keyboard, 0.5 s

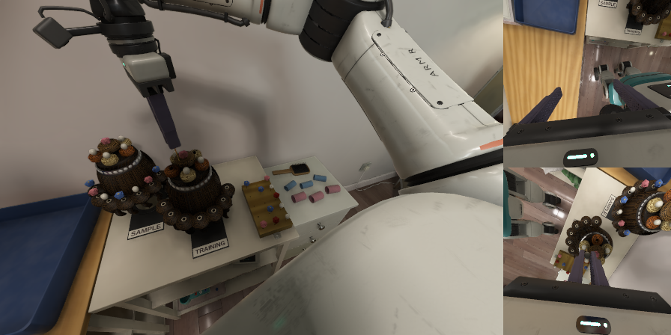R -178 226 313, 1 100 -3, -60 3 80, 14. L -333 87 -140, 0 100 0, 83 0 56, 128. Base. Head -34 45. Camera 599, 0 71 71, 100 0 0

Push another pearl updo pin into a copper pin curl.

R> a35 f28 w9 i1 x14
